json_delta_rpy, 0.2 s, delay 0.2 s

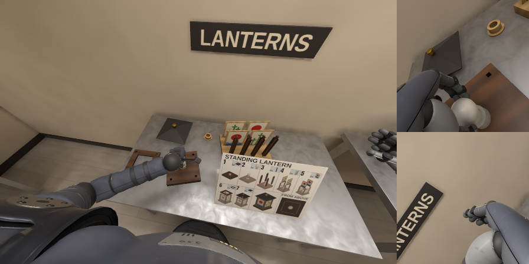R 410 -392 487, 66 75 -2, 75 -65 -8, 96, tips 15 -12 123, 21 106 124, 4 106 125, -13 107 122, -28 104 102. L 444 177 95, 0 0 -100, -97 -23 0, 39, tips 15 -16 125, 24 -70 126, 6 -72 126, -10 -40 66, -22 -40 59. Base. Head 12 50. Camera 125 16 765, 62 13 -77, 21 -98 0

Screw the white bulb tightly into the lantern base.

{"left": {"position": {"x": 0.2, "y": -0.5, "z": 0.2}, "rotation": {"roll": 0.0, "pitch": 0.0, "yaw": -7.5}, "grip": 0.23, "thumb": {"thumb_x": 0.1, "thumb_y": -2.4, "thumb_z": -0.1}, "index": {"index_x": -0.8, "index_y": 1.3, "index_z": -0.6}, "middle": {"middle_x": 0.0, "middle_y": 0.9, "middle_z": -0.5}, "ring": {"ring_x": 0.1, "ring_y": -0.5, "ring_z": -2.2}, "little": {"little_x": 1.2, "little_y": 0.3, "little_z": -1.6}}}
